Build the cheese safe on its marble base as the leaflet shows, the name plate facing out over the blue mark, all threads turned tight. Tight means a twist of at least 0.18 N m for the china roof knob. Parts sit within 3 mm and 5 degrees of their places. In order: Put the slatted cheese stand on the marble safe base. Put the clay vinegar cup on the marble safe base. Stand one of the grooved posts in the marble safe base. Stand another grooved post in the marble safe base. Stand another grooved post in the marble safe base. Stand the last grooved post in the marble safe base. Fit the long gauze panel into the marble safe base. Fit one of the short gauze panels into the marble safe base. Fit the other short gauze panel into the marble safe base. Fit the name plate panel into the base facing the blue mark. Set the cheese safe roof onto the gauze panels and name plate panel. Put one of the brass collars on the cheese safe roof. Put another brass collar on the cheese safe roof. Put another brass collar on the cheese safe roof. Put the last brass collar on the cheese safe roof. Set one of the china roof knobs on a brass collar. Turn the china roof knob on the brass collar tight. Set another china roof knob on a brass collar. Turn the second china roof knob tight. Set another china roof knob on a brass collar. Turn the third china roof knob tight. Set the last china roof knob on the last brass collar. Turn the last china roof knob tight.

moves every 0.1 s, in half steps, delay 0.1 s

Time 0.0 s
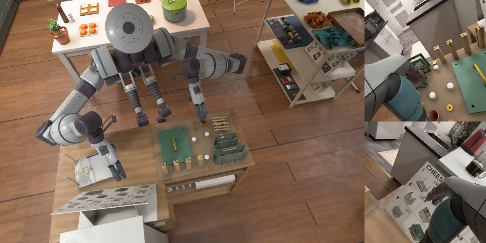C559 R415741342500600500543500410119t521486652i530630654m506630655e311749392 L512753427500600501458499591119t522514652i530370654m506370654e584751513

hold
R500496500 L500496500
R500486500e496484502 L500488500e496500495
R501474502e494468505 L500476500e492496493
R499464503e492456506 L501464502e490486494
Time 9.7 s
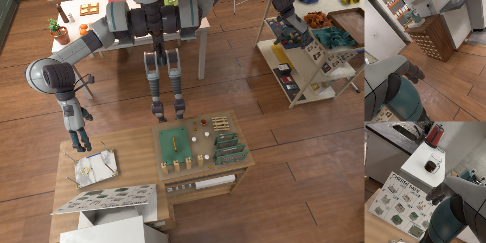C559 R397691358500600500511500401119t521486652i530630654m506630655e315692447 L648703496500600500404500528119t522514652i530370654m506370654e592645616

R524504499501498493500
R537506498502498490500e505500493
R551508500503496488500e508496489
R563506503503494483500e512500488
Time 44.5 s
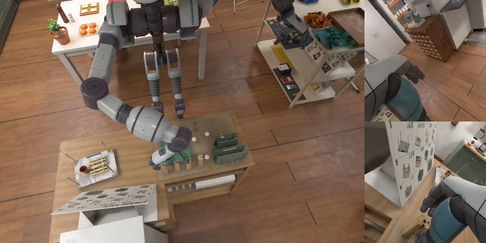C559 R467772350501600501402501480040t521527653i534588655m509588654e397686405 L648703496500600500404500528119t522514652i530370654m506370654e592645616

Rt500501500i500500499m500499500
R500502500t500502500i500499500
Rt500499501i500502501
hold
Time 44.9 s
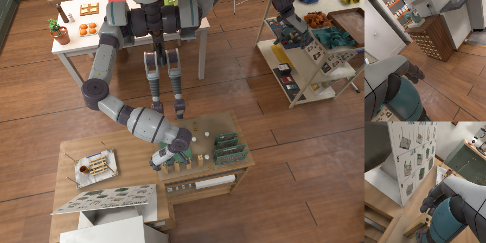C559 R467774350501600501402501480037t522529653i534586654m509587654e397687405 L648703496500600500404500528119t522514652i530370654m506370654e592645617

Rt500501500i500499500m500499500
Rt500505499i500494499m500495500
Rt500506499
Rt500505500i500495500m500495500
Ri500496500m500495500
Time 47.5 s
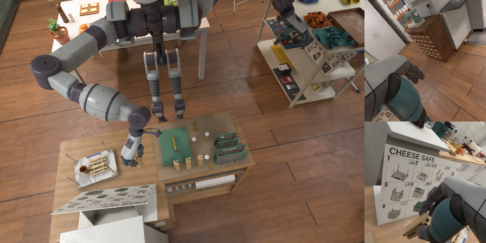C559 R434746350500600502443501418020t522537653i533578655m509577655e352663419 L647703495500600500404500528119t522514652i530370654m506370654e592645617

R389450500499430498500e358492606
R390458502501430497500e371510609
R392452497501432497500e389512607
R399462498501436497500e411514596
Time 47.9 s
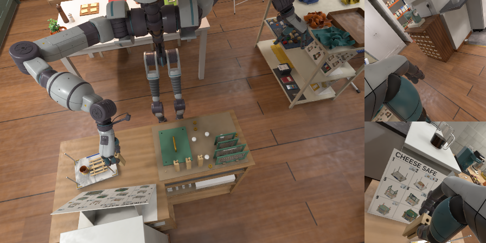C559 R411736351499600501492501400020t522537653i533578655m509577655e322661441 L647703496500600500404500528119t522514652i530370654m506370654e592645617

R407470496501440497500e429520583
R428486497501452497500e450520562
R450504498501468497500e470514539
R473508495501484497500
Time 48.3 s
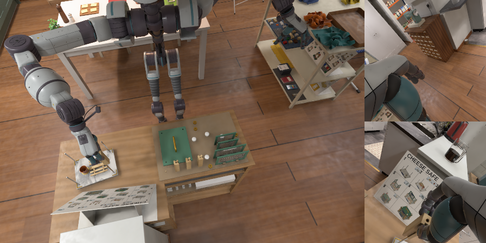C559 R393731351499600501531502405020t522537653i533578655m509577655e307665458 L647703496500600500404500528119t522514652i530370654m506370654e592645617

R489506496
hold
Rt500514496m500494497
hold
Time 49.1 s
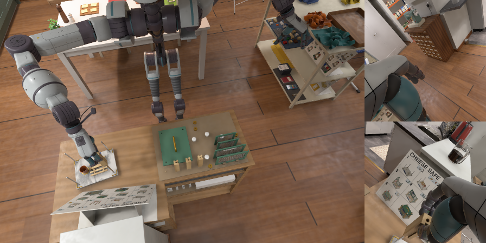C559 R391734350499600501535501406020t521537653i534578655m509578654e306666460 L647703496500600500404500528119t522514652i530370654m506370654e592645616

R500510500
hold
hold
R500524500
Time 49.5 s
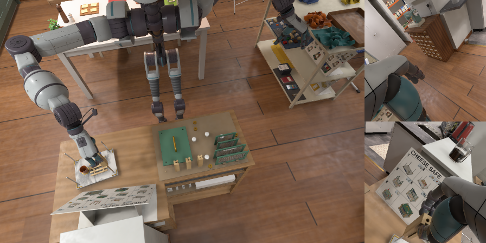C559 R391736350498600501535501406020t521537653i534578655m509578654e306667459 L648703496500600500404500528119t522514652i530370654m506370654e592645616

R500550500
R500568500e505514491
R499570498
R500572500
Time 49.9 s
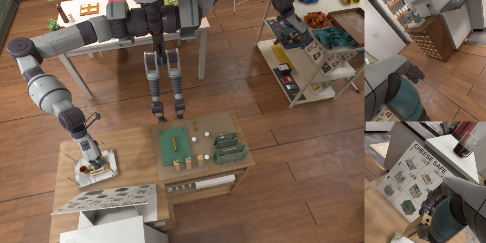C559 R391746350498600501535502406020t521537653i534578655m509578654e306669458 L648703496500600500404500528119t522514652i530370654m506370654e592645617

R499576503
R500574500
R500570500e507520488
R500558500e505514491
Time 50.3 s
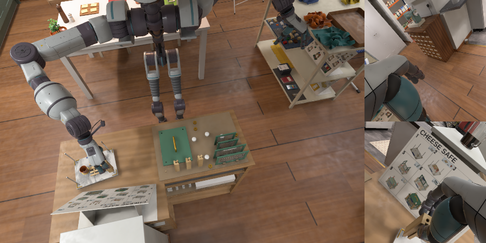C559 R391762350499600501535502406020t521537653i534578655m509578654e307674456 L647703496500600500404500528119t522514652i530370654m506370654e592645617

R500540500e504512494
R500528500e501508497
R500518500
R501514502
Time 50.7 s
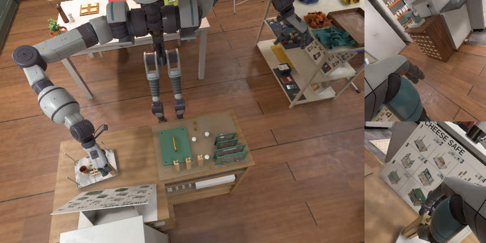C559 R391771350499600501535501407020t521537653i534578655m509578654e309677454 L648703496500600500404500528119t522514652i530370654m506370654e592645616

hold
R500502500
hold
Rt501510497i499495498m500495498
Rt500503499i500498499m500498499
R500504500t500499500i500501500m500501500
R500502500
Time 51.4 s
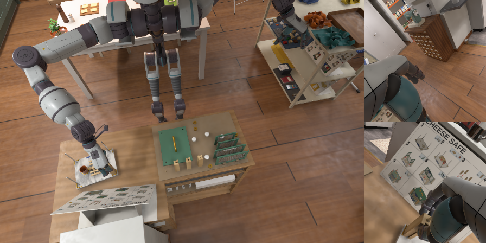C559 R391771350499600501535501406021t521536653i534578654m509578654e309677454 L648703496500600500404500528119t522514652i530370654m506370654e592645616

R500496500i500501500m500501500
R500476500t500499500i500501500m500501500
R500450500t500497500i500503500m500503500
R503418501t500493500i500508500m500507500e494468512
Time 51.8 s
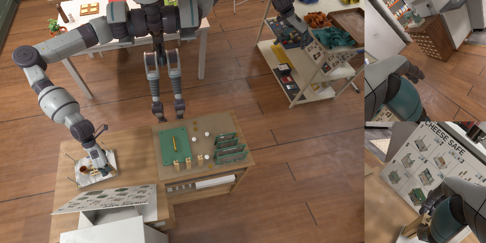C559 R391768350499600501535501406025t520534653i534580655m509580654e308677454 L647703495500600500404500528119t522514652i530370654m506370654e592645616

R514404502t501494500m500507500
R555428503500502500500t501497500
R597474507502504499500
R622502505500506500500e553488434
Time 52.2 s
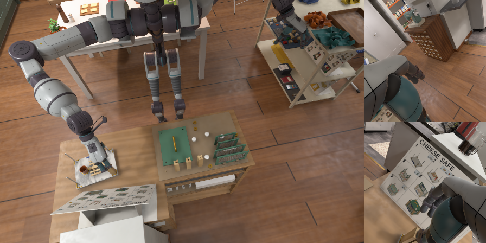C559 R398753351499600500534501406038t521528653i534587655m509587654e308671455 L647703496500600500404500528119t522514652i530370654m506370654e592645616

R629512504500506500500e564490427
R628514507500504500500e571496426
R625512511500504500500e572498429
R623514511500506500500e582506427
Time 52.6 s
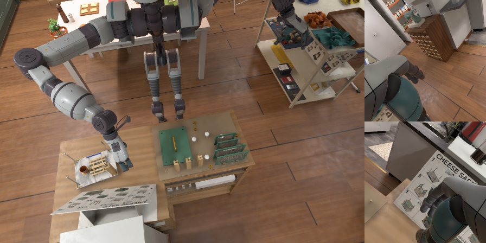C559 R425755352499600501531501405038t521529653i534587655m509587654e321670440 L648703495500600500404500528119t522514652i530370654m506370654e592645616

R624514509498506501500e587506431
R625514506497504499500e589508435
R627512505499504498500e597506438
R625520511500506500500e602514440
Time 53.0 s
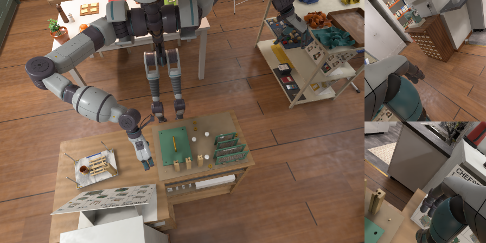C559 R452758354500600501527501404038t521529653i534587655m509587654e339670425 L648703496500600500404500528119t522514652i530370654m506370654e592645617

R625508506497506499500e605508447
R625516511500506500500e610514451
R623512507e611514458
R615514509497504499500e603514466
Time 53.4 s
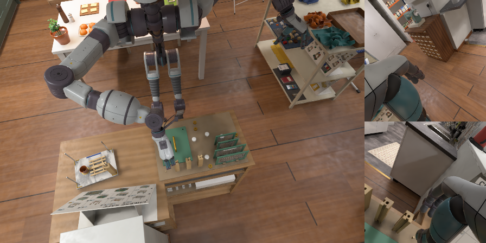C559 R479760355500600501522501403038t521529653i534587655m509587654e362673413 L647703496500600500404500528119t522514652i530370654m506370654e592645616

R602514508497504499500e596516474
R578508505497504499500e574512482
R553504503e548506490
R526504503
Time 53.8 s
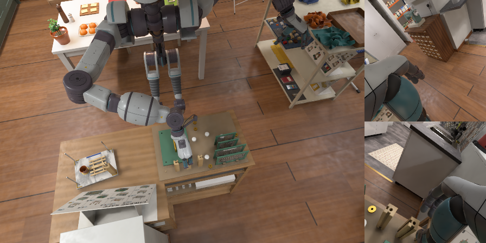C559 R498763357500600500520500402038t521529653i534587655m509587654e382676407 L648703496500600500404500528119t522514652i530370654m506370654e592645616

hold
hold
hold
R500518500
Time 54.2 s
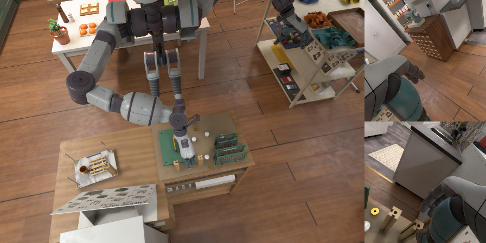C559 R500763357500600500520500402038t521529653i534587655m509587654e385676407 L647703496500600500404500528119t522514652i530370654m506370654e592645616

R500536500
R500544500
R499538498e504518500
R500534500e504514500
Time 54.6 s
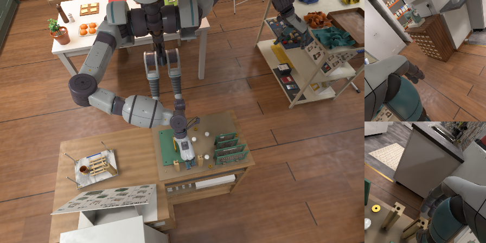C559 R501770357500600500520500402038t521529653i534587655m509587654e386680407 L648703496500600500404500528119t522514652i530370654m506370654e592645616

R500526500
R498514501
hold
R500500500
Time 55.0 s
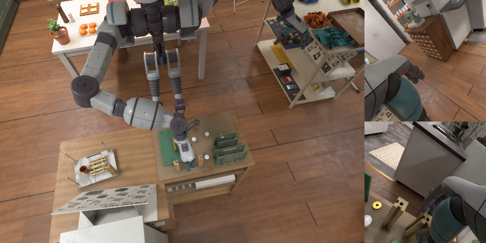C559 R500774357500600500520500402038t521529653i534587655m509587654e387683406 L648703496500600500404500528119t522514652i530370654m506370654e592645616

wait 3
Rt500504500i500497500m500497500
Rt500506500i500495500m500495500
Rm500495500
Rt500504500i500495500m500495500
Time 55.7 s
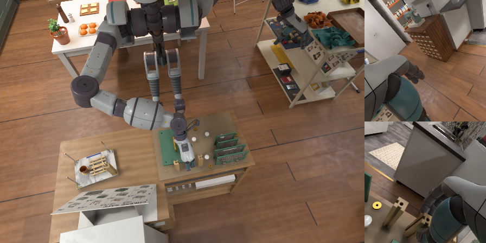C559 R500774357500600500520500402032t521532653i534585655m509585654e387683406 L648703496500600500404500528119t522514652i530370654m506370654e592645616

Rt500504500i500495500m500495500
Ri500495500m500495500
Rt500499500i500495500m500495500
Rt500503499i500499499m500499499
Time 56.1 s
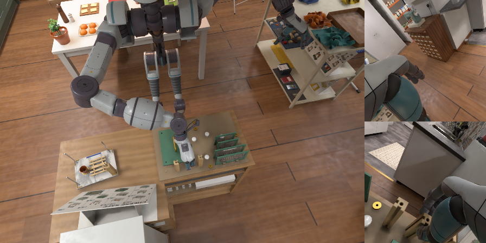C559 R500774357500600500520500402023t521536653i534579655m509579655e387683406 L648703496500600500404500528119t522514652i530370654m506370654e592645616

Rt501509498i499498499m500498499
Rt501516496i499496498m500496497
Ri499494498
Ri499493498m499493497
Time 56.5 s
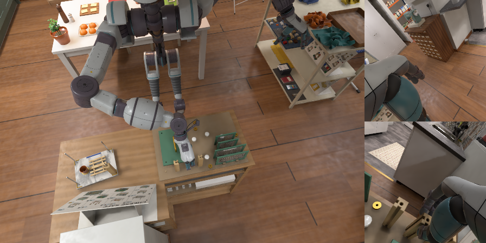C559 R500775357500600500520500402021t522537653i533579654m509579654e387683406 L648703496500600500404500528119t522514652i530370654m506370654e592645616

Rm499493498
hold
hold
R500474500
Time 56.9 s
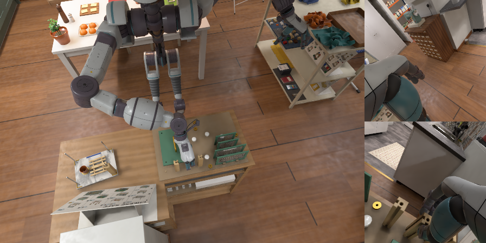C559 R500775357500600500520500402020t521537653i533578654m509578654e387683406 L648703496500600500404500528119t522514652i530370654m506370654e592645616

R498446501
R493414499e484448503
R484398499e477436507
R469386495e461432512
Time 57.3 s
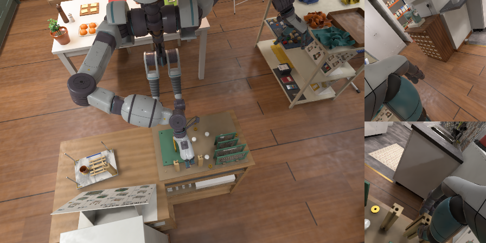C559 R500765357500600500520500402020t521537653i533578654m509578654e385678407 L648703496500600500404500528119t522514652i530370654m506370654e592645616

R446392493502498499500e438440519
R416418487e419454526
R391444482500496500500e403468534
R378472481e395484540
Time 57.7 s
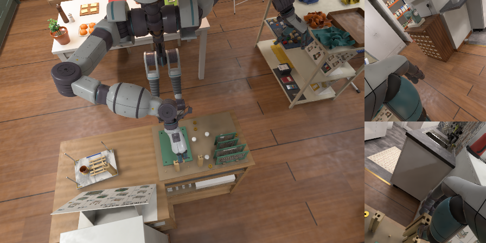C559 R489743355500600500520500402020t521537653i533578654m509578654e372665411 L648703496500600500404500528119t522514652i530370654m506370654e592645617

R373486481503496501500e395496544
R373490481e393504550
R373490481500498500500e399506553
R373492481500498500500e405504557
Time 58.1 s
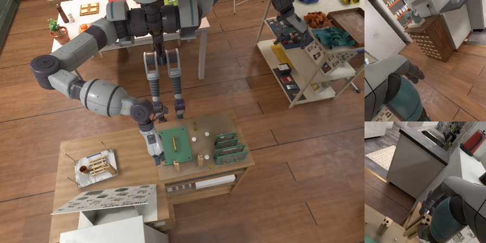C559 R462738351500600500523500403020t521537653i533578654m509578654e349663420 L647703496500600500404500528119t522514652i530370654m506370654e592645617

R374486479500496500500e412500561
R373494481e417504562
R373494481502496499500e423512562
R375490480e427508564
